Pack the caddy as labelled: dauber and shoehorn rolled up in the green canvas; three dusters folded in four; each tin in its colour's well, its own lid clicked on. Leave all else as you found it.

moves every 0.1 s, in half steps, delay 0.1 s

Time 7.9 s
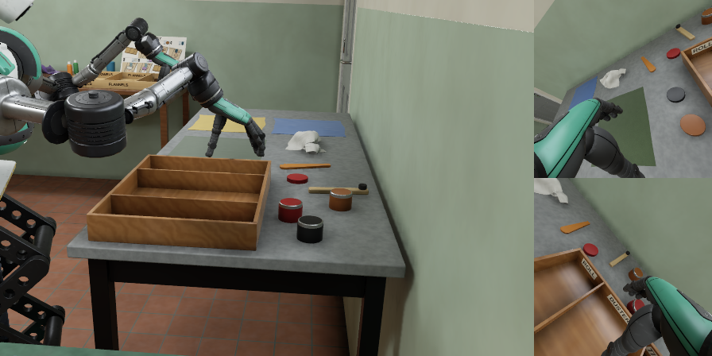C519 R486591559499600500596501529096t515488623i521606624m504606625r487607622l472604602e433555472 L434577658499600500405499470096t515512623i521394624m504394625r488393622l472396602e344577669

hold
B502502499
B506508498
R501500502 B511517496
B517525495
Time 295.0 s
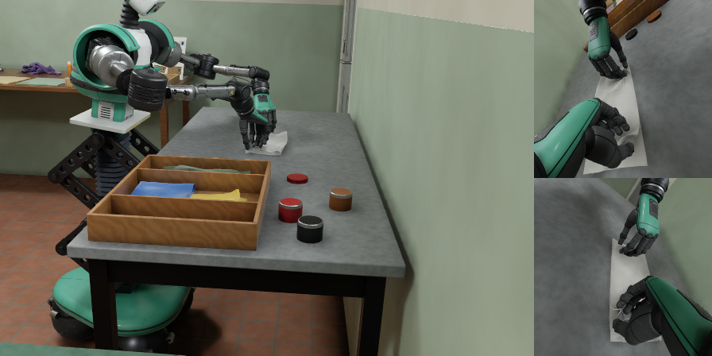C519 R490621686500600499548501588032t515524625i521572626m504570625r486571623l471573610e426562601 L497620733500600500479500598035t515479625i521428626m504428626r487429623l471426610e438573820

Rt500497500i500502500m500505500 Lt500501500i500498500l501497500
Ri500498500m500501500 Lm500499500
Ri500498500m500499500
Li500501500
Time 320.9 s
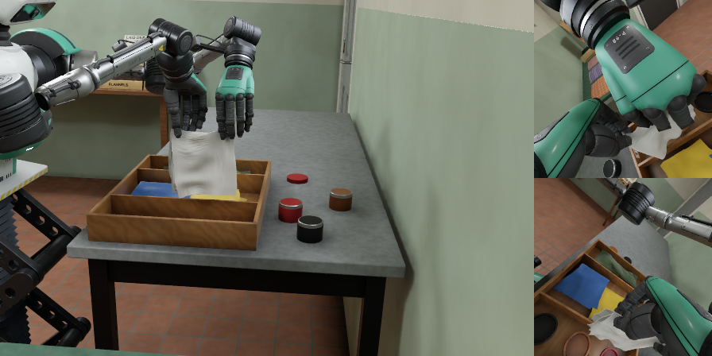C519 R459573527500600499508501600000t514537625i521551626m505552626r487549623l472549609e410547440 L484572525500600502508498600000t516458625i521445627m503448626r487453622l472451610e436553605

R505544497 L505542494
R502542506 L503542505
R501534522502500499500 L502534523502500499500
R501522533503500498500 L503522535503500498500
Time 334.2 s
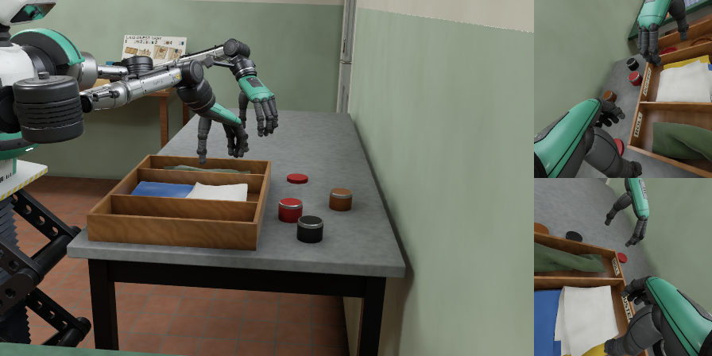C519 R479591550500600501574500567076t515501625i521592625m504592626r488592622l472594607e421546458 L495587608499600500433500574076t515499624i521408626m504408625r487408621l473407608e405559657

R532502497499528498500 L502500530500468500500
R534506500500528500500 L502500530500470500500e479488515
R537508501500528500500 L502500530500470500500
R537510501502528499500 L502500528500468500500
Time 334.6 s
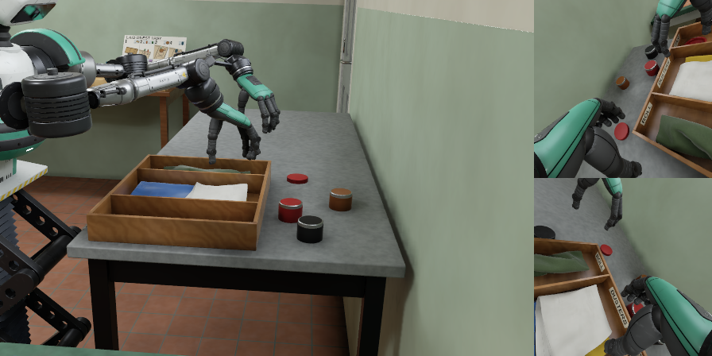C519 R487592549500600500587500550076t515501625i521592625m504592626r488592622l472594607e423545463 L496587615499600500418500557076t515499624i521408626m504408625r487408621l473407608e401557660

R538512502500528497500 L501502526500468500500
R540512504499530498500 L502502523500470500500
R541514506500530500500 L502502523500470500500
R542516507500528500500 L501502522500468500500
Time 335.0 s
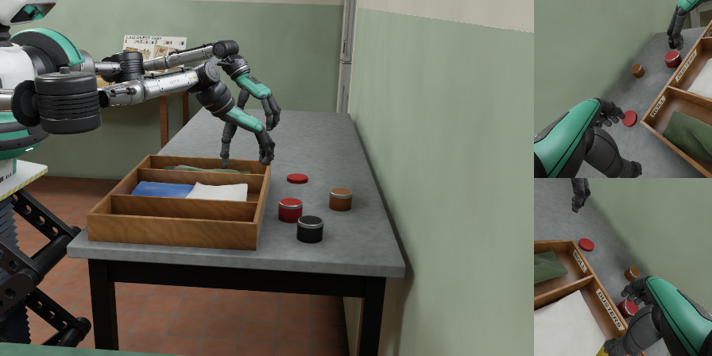C519 R494594550500600500594500533076t515501625i521592625m504592626r488592622l472594607e425546471 L496587620500600500408500539076t515499624i521408626m504408625r487408621l473407608e398557662

R542516507500526500500e509498547 L501502519500470500500
R535512507500522497500 L500504514500476500500
R526506506500516497500 L499502508500482500500
R514504502500510500500 L498500504
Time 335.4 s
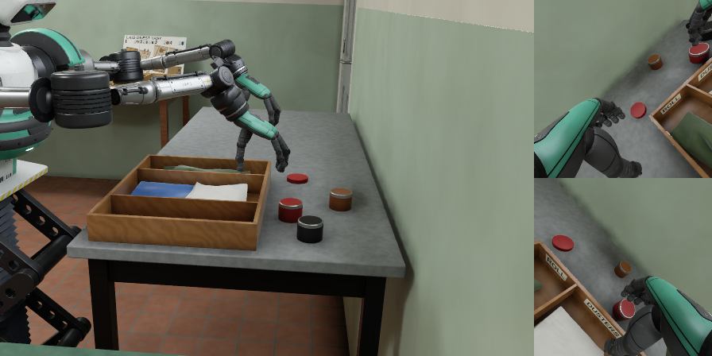C519 R503598552500600500599500514076t515501625i521592625m504592626r488592622l472594607e427546479 L496588624500600499402500518076t515499624i521408626m504408625r487408621l473407608e396556663

hold
hold
hold
B501501499
B502502496
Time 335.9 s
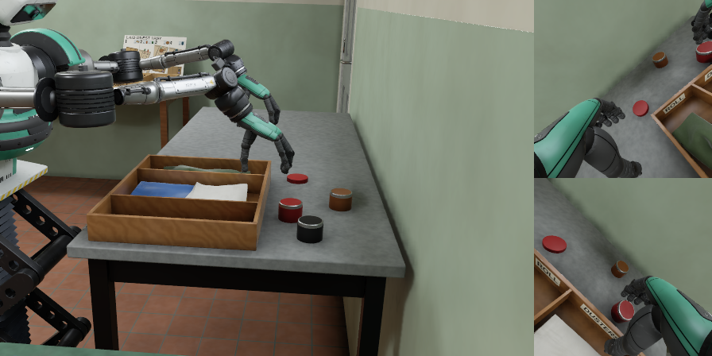C519 R504598552500600500599500512076t515501625i521592625m504592626r488592622l472594607e427547480 L496588624500600499402500517076t515499624i521408626m504408625r487408621l473407608e396556663

B503503495
B503502496
hold
hold
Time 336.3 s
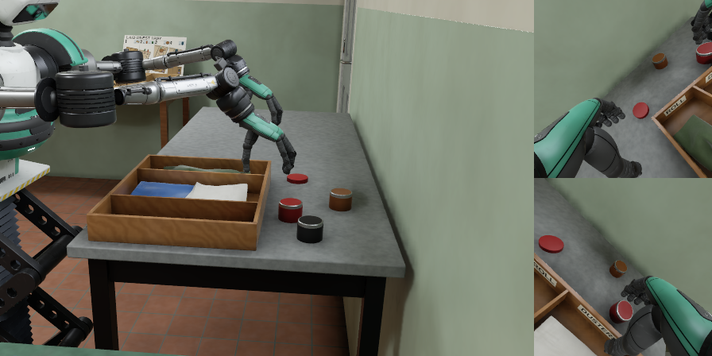C519 R505598551500600500599500511076t515501625i521592625m504592626r488592622l472594607e427547480 L499588623500600499402500519076t515499624i521408626m504408625r487408621l473407608e399556663

hold
hold
hold
hold
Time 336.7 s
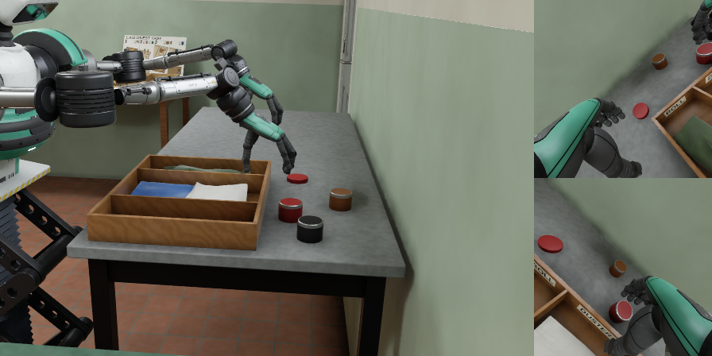C519 R505598550500600500599500511076t515501625i521592625m504592626r488592622l472594607e427546480 L498588623500600499402500519076t515499624i521408626m504408625r487408621l473407608e399556663

hold
hold
hold
hold
hold
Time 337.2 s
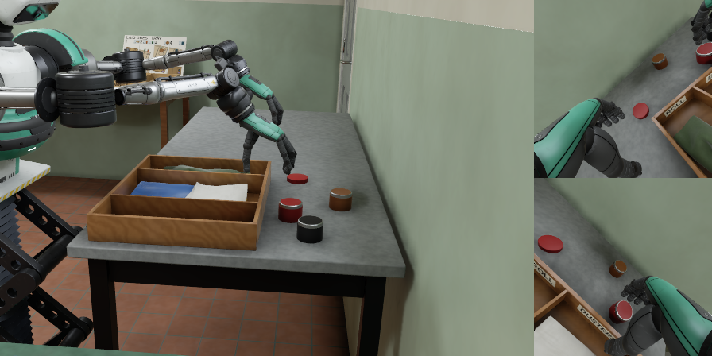C519 R505598551500600500599500511076t515501625i521592625m504592626r488592622l472594607e427547480 L499588623500600499402500519076t515499624i521408626m504408625r487408621l473407608e399556663

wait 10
R507502495t500503500i500496500m500496500r500497500l501497501
R517504490500502500500t500504500i500498500m500499499
R526510484t500515500i500492500m500496499
R533514481500502500500t500502500i500499500m500499500
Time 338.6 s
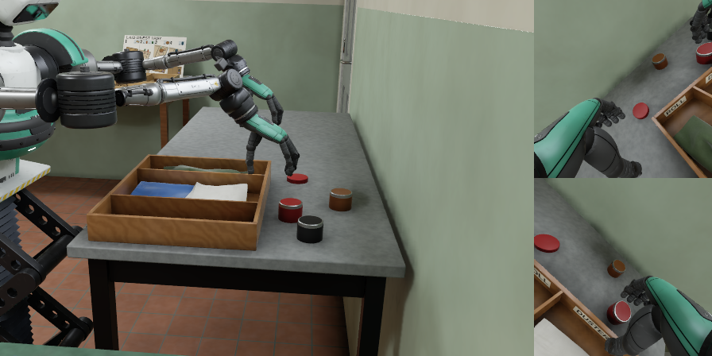C519 R508599549500600500599500510067t515507625i521589625m504590625r488590622l473591608e427548481 L499588623500600499402500519076t515499624i521408626m504408625r487408621l473407608e399556663

R535518480500504500500t500509500i500494500m500496500
R533520481t500494500i500502500m500500501
R531526481499502498500
R527530483m500501500
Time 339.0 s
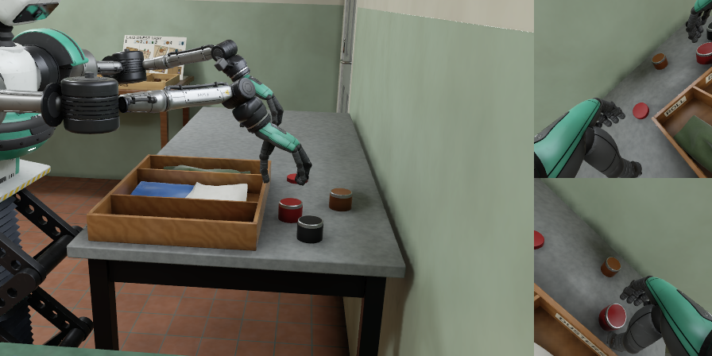C519 R515604544500600500600500509065t515508625i521587626m504588626r488590622l473591608e428551485 L499588623500600500402500519076t515499624i521408626m504408625r487408621l473407608e399556663

R524534485
R519536492
R511540495
R503542498
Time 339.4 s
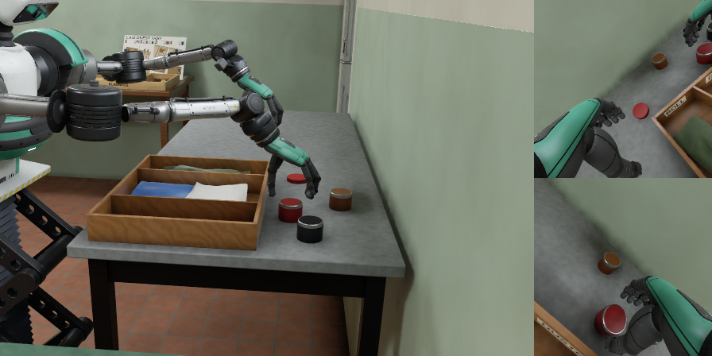C519 R519613542500600500600500508068t515505625i521588625m504588625r488590622l473591608e427555488 L499588623500600499402500519076t515499624i521408626m504408625r487408621l473407608e399556663

R500536500
R500526500
R500512500
hold
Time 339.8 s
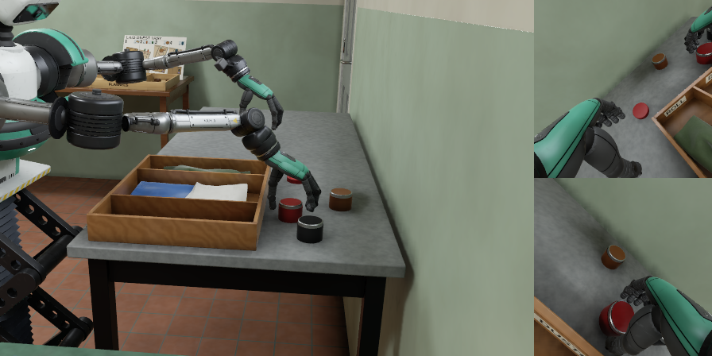C519 R519618542500600500600500508068t515505625i521588625m504588625r488590622l473591608e427558489 L499588623500600499402500519076t515499624i521408626m504408625r487408621l473407608e399556663

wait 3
Rt500501500i500498500m500497500r500498500l500495501
Rt500506500i500492500m500495500r500492500l500493501
Rt500510500i500495500m500495500r500490500
Ri500495500m500495500r500496500l500496500
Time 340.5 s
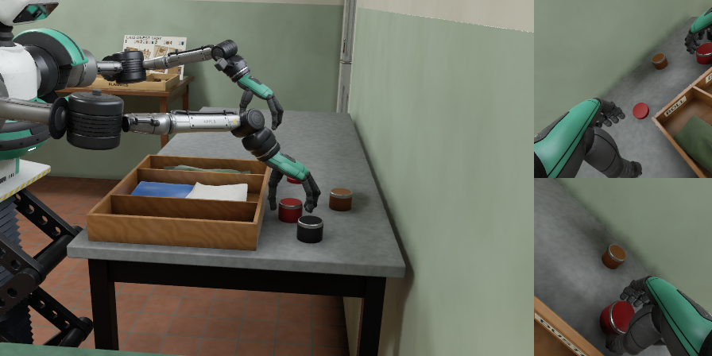C519 R519618542500600500600500508058t515510625i521582625m504584625r488583622l473585609e427558489 L499588623500600499402500519076t515499624i521408626m504408625r487408621l473407608e399556663

Rt500502500i500496500m500495500r500496500l500496500
Rt500501500m500498500
Rt501514498i500491499m500497499r500495500l500496500
Rt502528494i499487498m500494499
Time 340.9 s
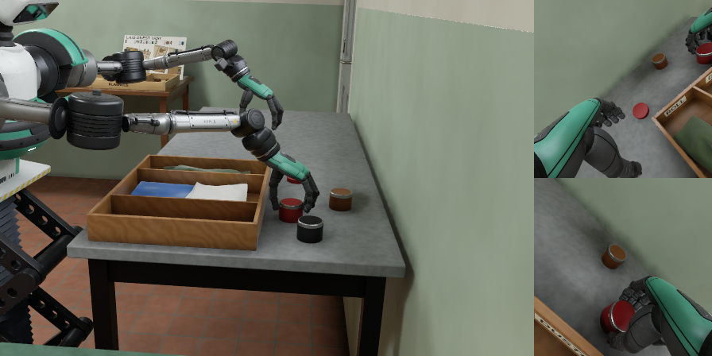C519 R519618542500600500600500508052t515513625i521579625m504580625r488579622l473580609e427558489 L499588623500600499402500519076t515499624i521408626m504408625r487408621l473407608e399556663

Rt502531492i499485497m500492498
Rt502526494i499483497m500490498r500498500l500499500
Rt501518497i500485499m501491499r500496500l500496500
Rt500512498i500488499m501493499
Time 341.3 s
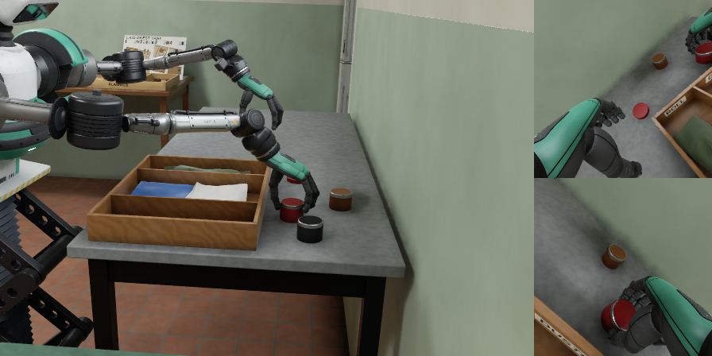C519 R519618542500600500600500508049t516516624i521580625m503581625r488575622l473577609e427558489 L499588623500600499402500519076t515499624i521408626m504408625r487408621l473407608e399556663

Rt500509499i500491499m501494499
Rt500507499i499493499m500496499
Rt500506500i499495500
Rt500505500i499497500m500497500
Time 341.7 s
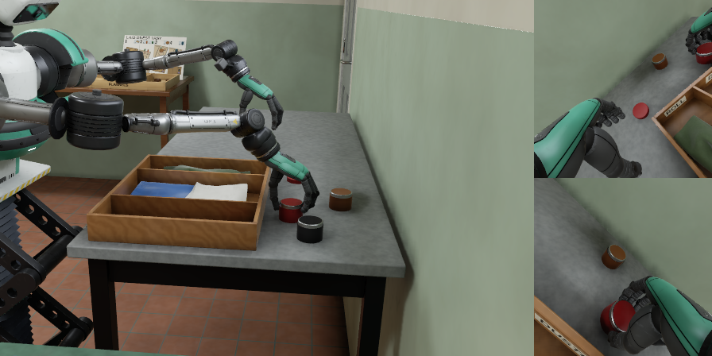C519 R519618542500600500600500508051t515514624i521579626m504579625r488573622l473575609e427558489 L499588623500600499402500519076t515499624i521408626m504408625r487408621l473407608e399556663

Rt500504500m500498500
R499498498
R499488498
R500476500t500506499e502482496
R498460501
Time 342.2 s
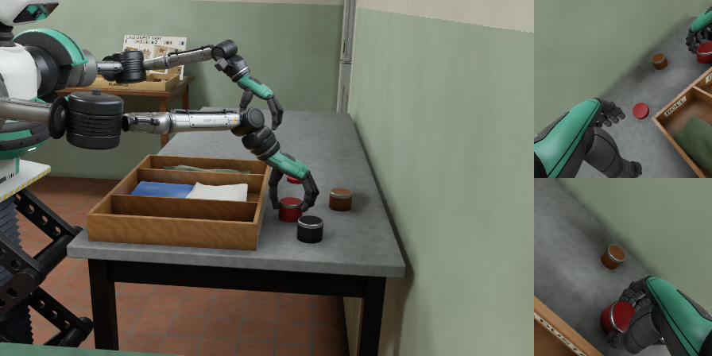C519 R519616542500600500600500508051t515513625i521579626m504579625r488573622l473575609e427557489 L499588623500600499402500519076t515499624i521408626m504408625r487408621l473407608e399556663

R497450500500502500500
R492446496
R489448491501502502500
R480454485501502502500
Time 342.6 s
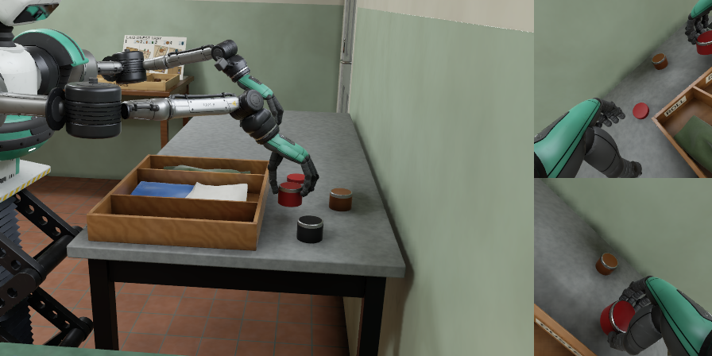C519 R518604541500600500600500507051t515513624i521579626m504579625r488573622l473575609e428551485 L499588623500600499402500519076t515499624i521408626m504408625r487408621l473407608e399556663

R472460481500502500500
R464474474500504500500
R461486469500506500500e491484445
R459496466498506501500e488486445
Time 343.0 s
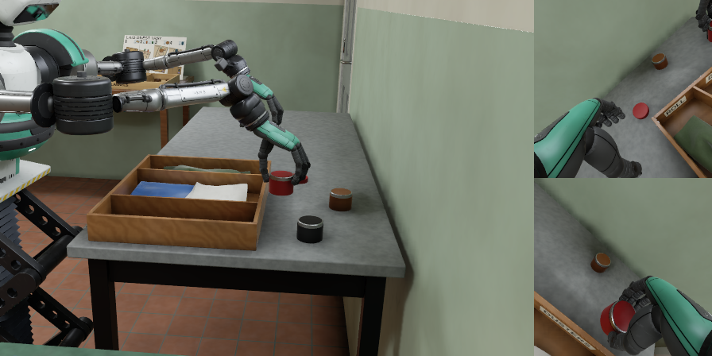C519 R511599536500600500600500504051t515513624i521579626m504579625r488573622l473575609e426548474 L499588623500600499402500519076t515499624i521408626m504408625r487408621l473407608e399556663

R459496466498506501500e487490448
R459498466501506502500e486496449
R460498467501506502500e483494451
R458498468501506502500
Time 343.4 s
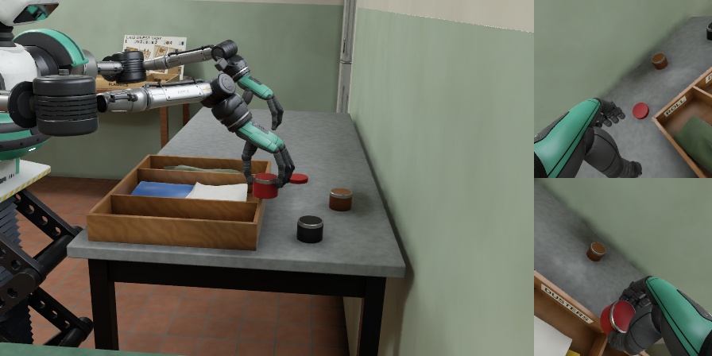C519 R503599529500600500600500500051t515513624i521579626m504579625r488573622l473575609e423546463 L499588623500600499402500519076t515499624i521408626m504408625r487408621l473407608e399556663

R454500469
R455502471498504501500
R454504474498504501500
R455508475500504503500
